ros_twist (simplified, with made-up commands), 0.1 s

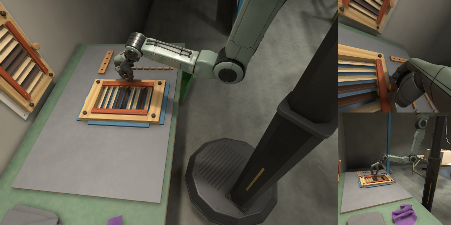R 577 195 74, 3 1 -100, 100 1 3, 20, tips 18 35 148, 31 75 150, 8 74 149, -13 51 67. Base. Camera -122 488 746, 48 -34 -81, -68 -72 -10

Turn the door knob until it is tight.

twist: {linear: {x: 0.002, y: 0.011, z: 0.008}, angular: {x: -0.01, y: -0.01, z: -1.12}}
gripper: {position: 0.005}
thumb: {thumb_x: 0.000, thumb_y: 0.000, thumb_z: 0.000}
index: {index_x: 0.000, index_y: 0.000, index_z: 0.000}
middle: {middle_x: 0.000, middle_y: 0.000, middle_z: 0.000}
ring: {ring_x: 0.000, ring_y: 0.000, ring_z: 0.000}
cmd_vel: {linear: {x: 0.000, y: 0.000}, angular: {z: 0.00}}
